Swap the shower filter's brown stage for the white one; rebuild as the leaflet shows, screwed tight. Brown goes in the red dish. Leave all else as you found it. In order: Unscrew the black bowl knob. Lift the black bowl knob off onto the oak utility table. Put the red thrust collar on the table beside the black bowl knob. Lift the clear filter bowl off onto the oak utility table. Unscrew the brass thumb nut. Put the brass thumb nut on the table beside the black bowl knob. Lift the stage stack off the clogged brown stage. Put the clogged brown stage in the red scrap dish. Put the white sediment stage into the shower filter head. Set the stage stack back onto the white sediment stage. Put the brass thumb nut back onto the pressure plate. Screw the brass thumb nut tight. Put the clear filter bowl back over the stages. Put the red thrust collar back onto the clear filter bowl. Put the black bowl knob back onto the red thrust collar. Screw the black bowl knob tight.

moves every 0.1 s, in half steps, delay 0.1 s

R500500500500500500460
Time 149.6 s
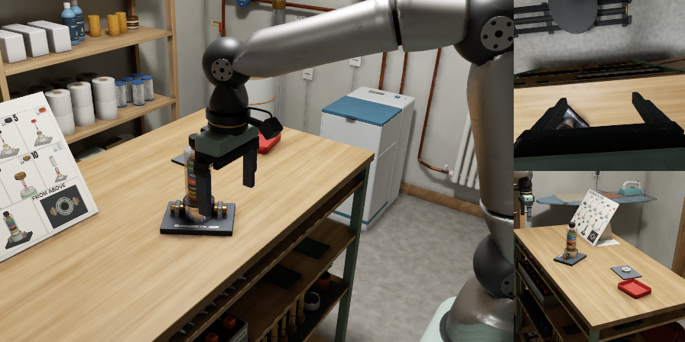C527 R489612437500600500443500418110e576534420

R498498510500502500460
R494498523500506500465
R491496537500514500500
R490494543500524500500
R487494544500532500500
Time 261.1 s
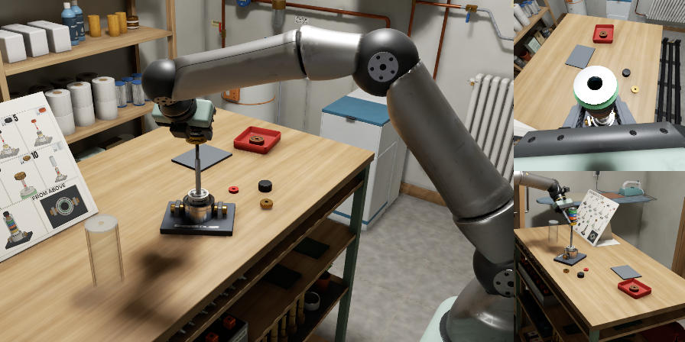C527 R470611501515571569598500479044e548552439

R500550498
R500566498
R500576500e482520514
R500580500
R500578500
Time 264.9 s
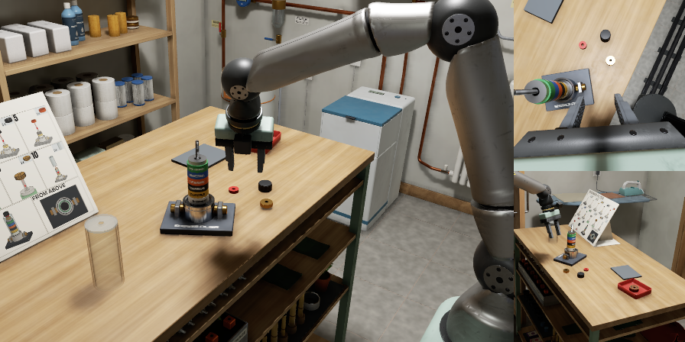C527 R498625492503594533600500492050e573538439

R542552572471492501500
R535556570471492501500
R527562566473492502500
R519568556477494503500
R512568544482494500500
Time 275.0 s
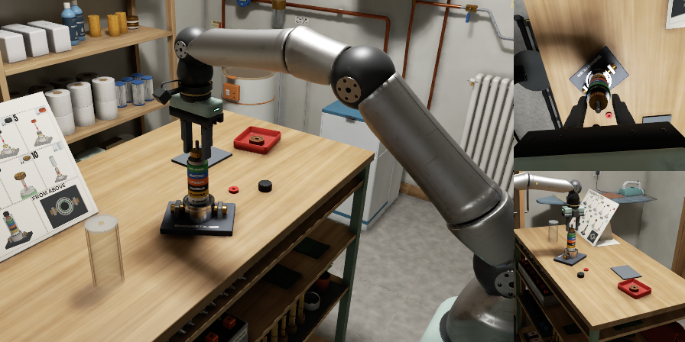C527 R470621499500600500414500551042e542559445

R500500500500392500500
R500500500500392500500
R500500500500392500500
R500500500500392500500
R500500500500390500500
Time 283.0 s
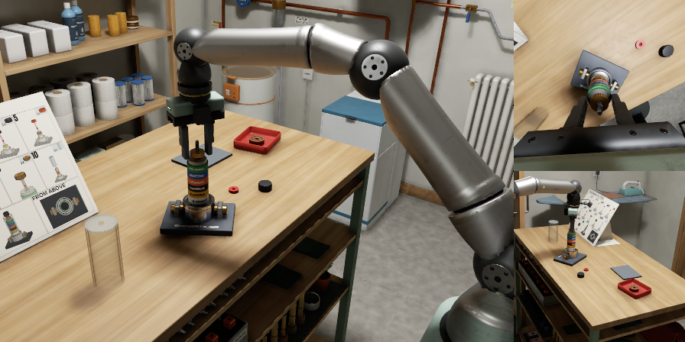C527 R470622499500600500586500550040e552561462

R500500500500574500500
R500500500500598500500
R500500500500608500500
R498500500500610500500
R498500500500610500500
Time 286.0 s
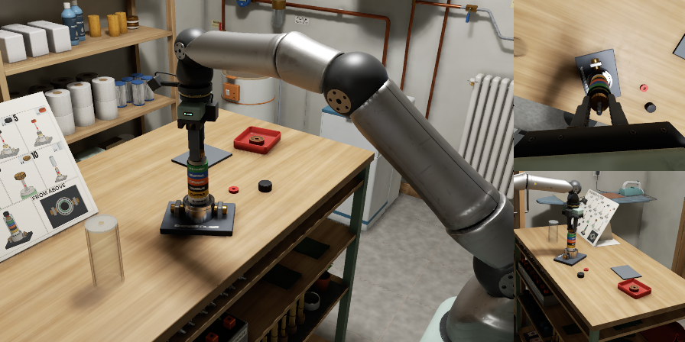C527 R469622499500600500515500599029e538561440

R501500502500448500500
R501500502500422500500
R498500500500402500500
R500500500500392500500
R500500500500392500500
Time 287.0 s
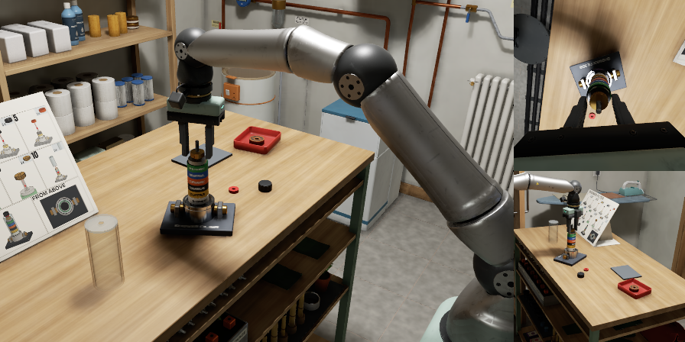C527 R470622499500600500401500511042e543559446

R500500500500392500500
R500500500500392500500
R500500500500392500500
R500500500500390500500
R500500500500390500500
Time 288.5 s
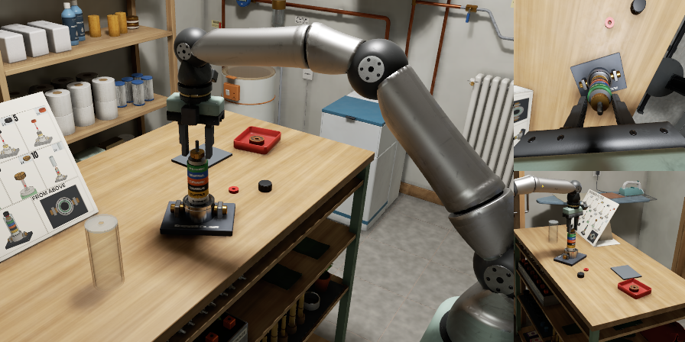C527 R470622499500600500599500489042e551560460

R500500500500414500500
R500500500500442502460
R500500500500492502460
R500500500500538500471
R500500500500576500500
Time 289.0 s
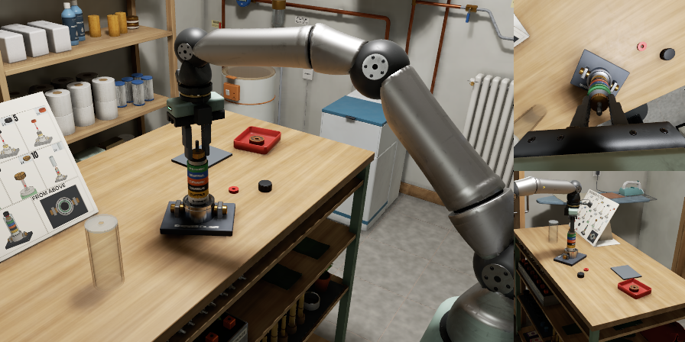C527 R470622499500600500588500548029e552561462

R500500500500600500500
R500500500500606500500
R498500500500608500500
R498500500500608500500
R498500500500610500500
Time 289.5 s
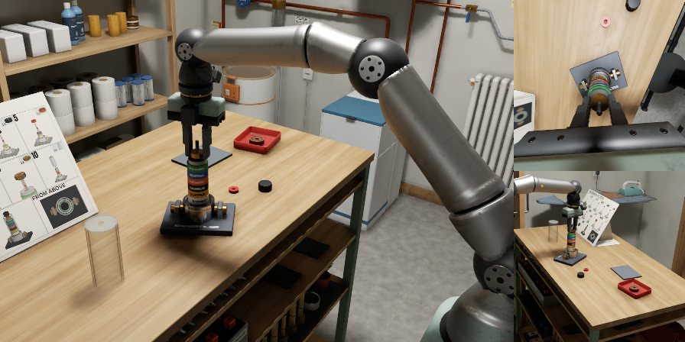C527 R470622499500600500592500462029e550560458

R498500500500610500500
R498500501500608500500
R496500501500608500500
R496500501500608500500
R496500501500610500500
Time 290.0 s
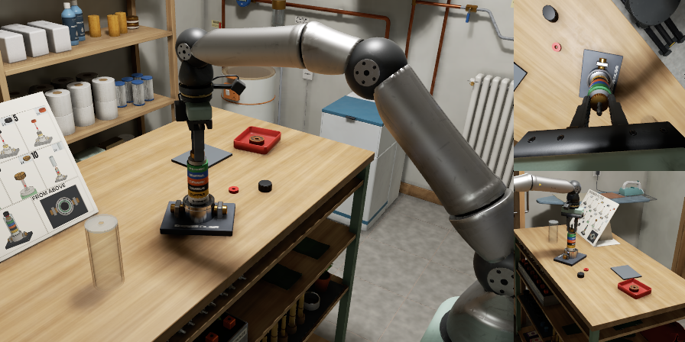C527 R470622499500600500513500401029e548559454

R495500503500610500500
R495500503500608500500
R497500503500608500500
R497500503502610500500
R497500503502610500500
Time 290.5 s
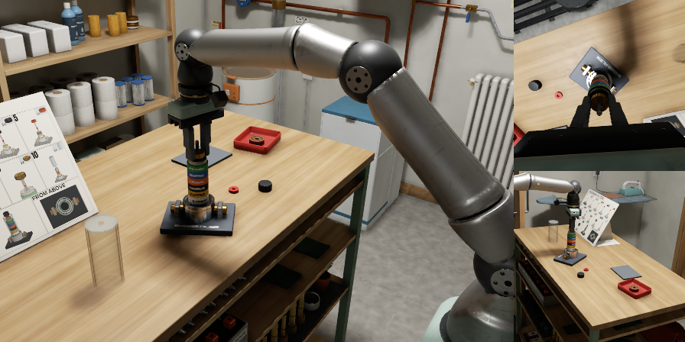C527 R470622499500600499421500439029e545559449

R497500505502608500500
R499500506502608500500
R499500506502610500500
R499500504502610500500
R499500504500610498500
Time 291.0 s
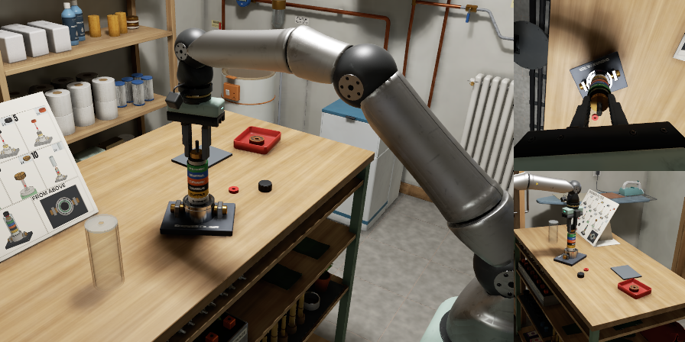C527 R470622499500600499408500538029e542559445

R501500504500608498500
R501500504500608500500
R501500504500606498500
R501500502500586498500
R501500502500562500500
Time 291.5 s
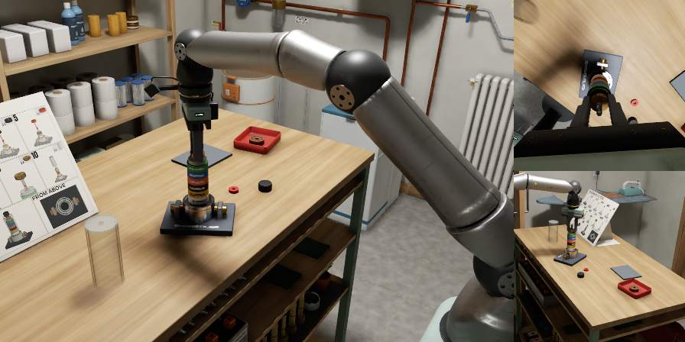C527 R469622499500600500486500599029e539561441

R501500502500532500500
R501500502500510500500
hold
hold
R501500502500476500513
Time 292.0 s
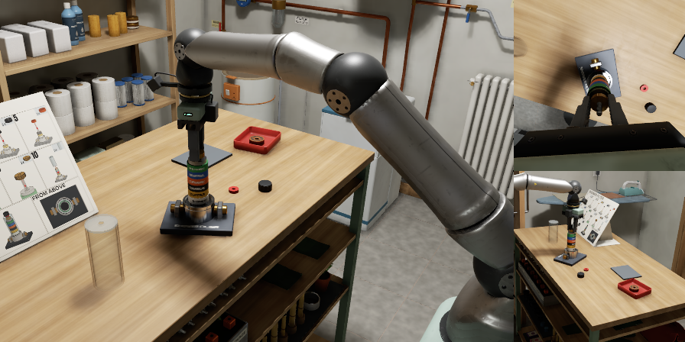C527 R469622499500600500515500599029e538561440

R501500502500450500500
R500500500500422500500
R499500498500400500500
R500500500500392500500
R500500500500392500500
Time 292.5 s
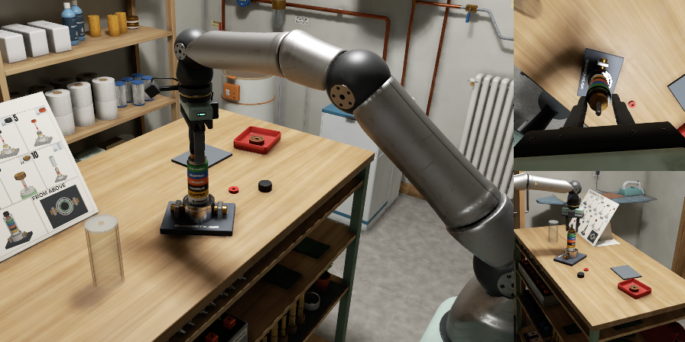C527 R470622499500600500460500592042e540560442

R500500500500392500500
R500500500500392500500
R500500500500392500500
R500500500500390500500
R500500500500390500500
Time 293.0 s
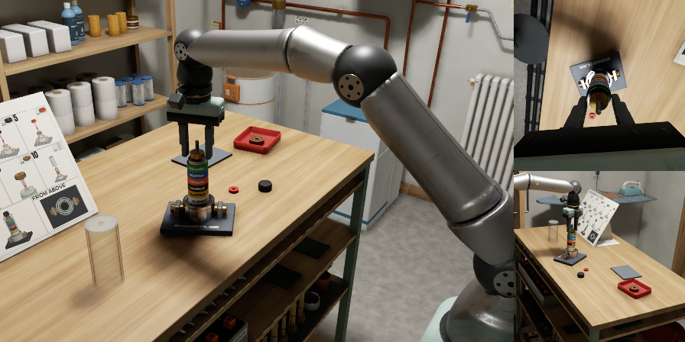C527 R470622499500600500401500512042e543559446

R500500500500392500500
R500500500500392500500
R500500500500392500500
R500500500500392500500
R500500500500392500500
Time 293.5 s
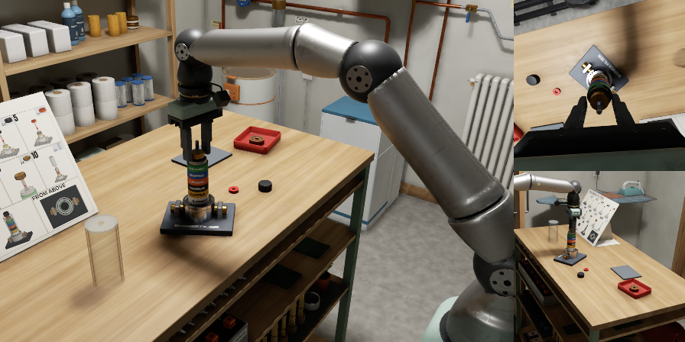C527 R470622499500600500441500420042e546559451

R500500500500392500500
R500500500500390500500
R500500500500390500500
R500502500500392500500
R500500500500392500500
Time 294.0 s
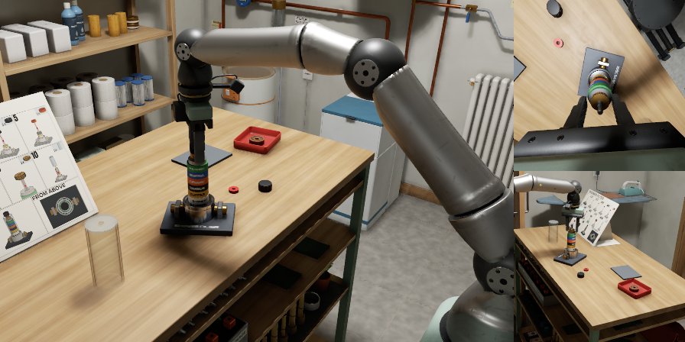C527 R470622499500600500540500408042e549559455

R500500500500392500500
R500500500500392500500
R500500500500390500500
R500500500500390500500
R500500500500396500500
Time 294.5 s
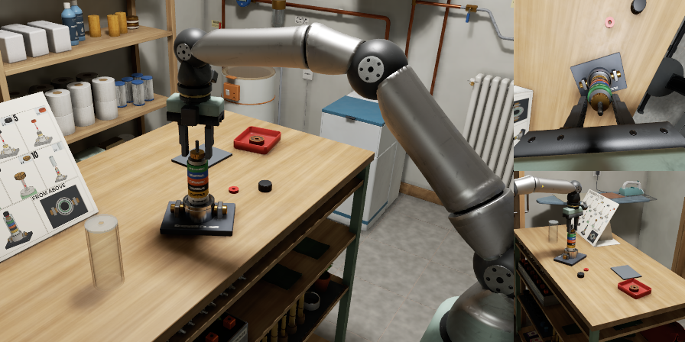C527 R470622499500600500599500489042e551561460

R502500500500416500500
R500500500500444502460
R500500500500490502460
R500500500500536500472
R500500500500572500500
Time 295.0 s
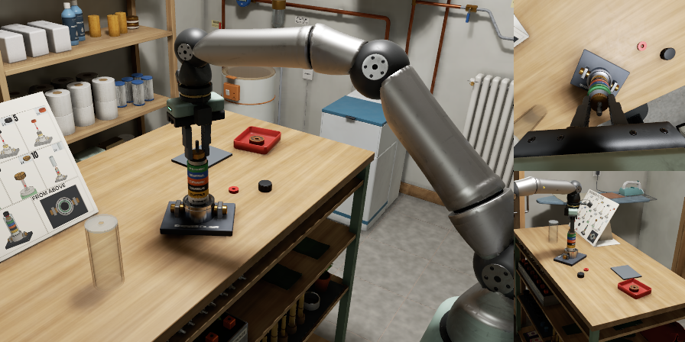C527 R470622499500600500587500548028e552561463

R500500500500592500500
R500500500500600500500
R498500500500600500500
R498500500500600500500
R498500500500598500500
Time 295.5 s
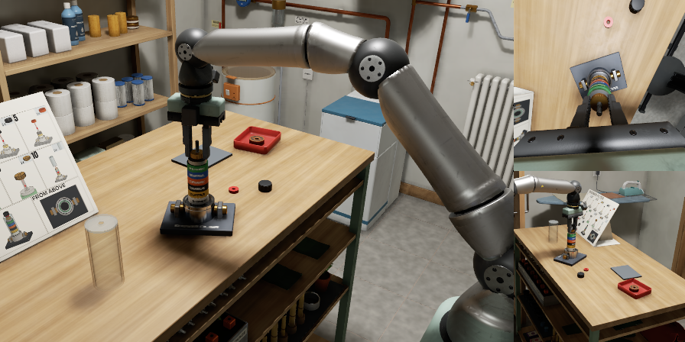C527 R470622499500600500594500467028e551560459

R498500500500598500500
R498500501500600500500
R498500501500600500500
R496500501500600500500
R496500501500600500500
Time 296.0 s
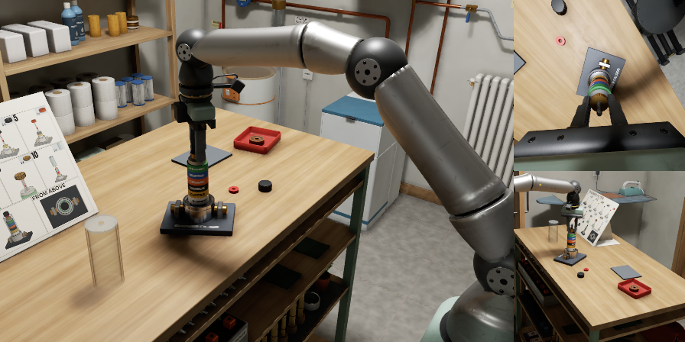C527 R470622499500600500528500404028e549559454

R496500501500600500500
R495500503500600500500
R497502503500600500500
R497502503500600500500
R497502503500600500500
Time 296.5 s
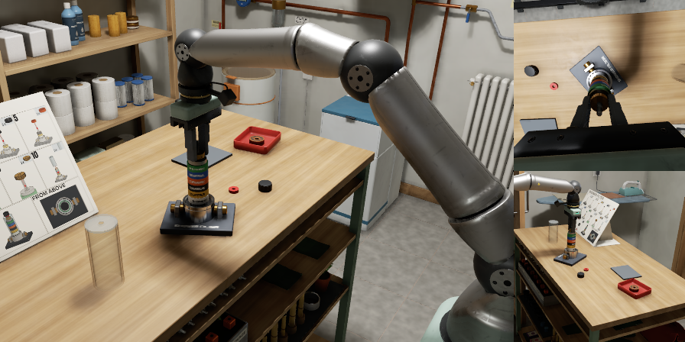C527 R470622499500600500437500422028e546559450

R497502503502598500500
R497502503502600500500
R497502505502600500500
R499502506502596500500
R499502504500582500500
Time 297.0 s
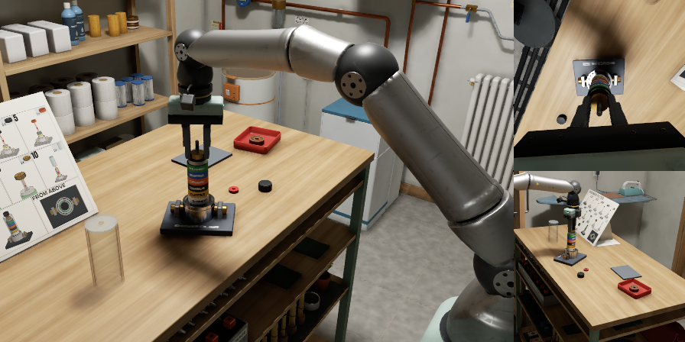C527 R470622499500600500400500506028e543559446

R499500504500562500500
R499500504500534500500
hold
hold
R500500500500500500500
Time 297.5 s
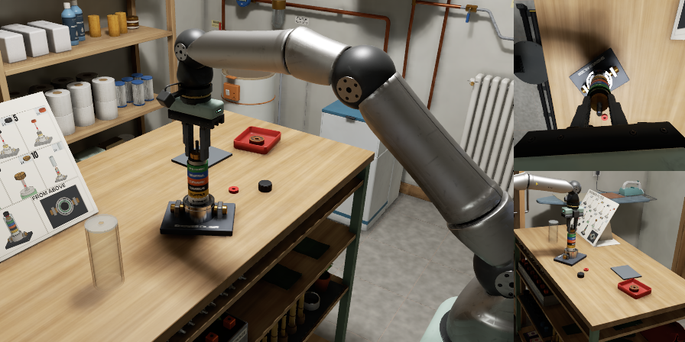C527 R470622499500600499413500549028e542559444

hold
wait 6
R500500500500500500518
hold
hold
R500490502500502500500
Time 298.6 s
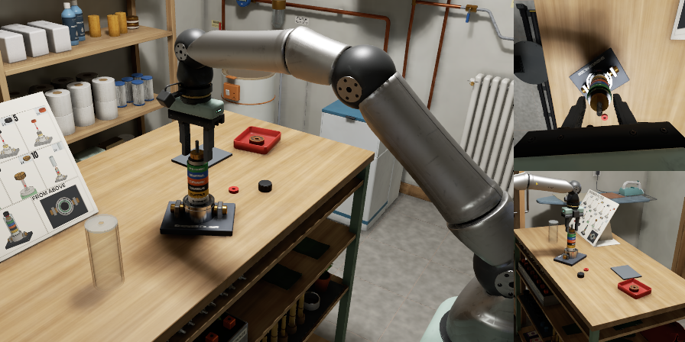C527 R470622499500600499413500549046e542559444

R500476502502504500534
R495456495502498499500
R485434478503490497500
R470432460505482497500
R460440443509476496500
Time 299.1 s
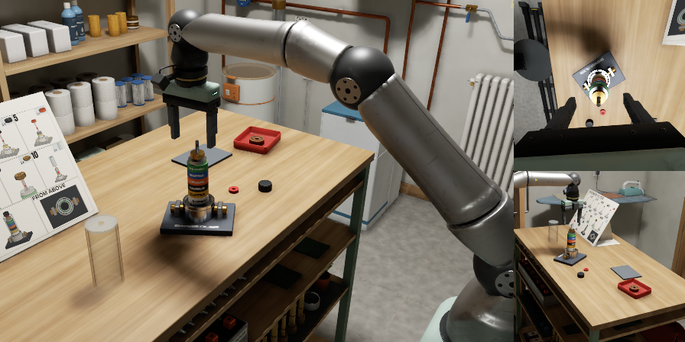C527 R467611496501600502411500546080e541560444

R453456429509472496500
R447472421509470496500
R445488421511470496500
R443502421511470496500
R445514421511470498500
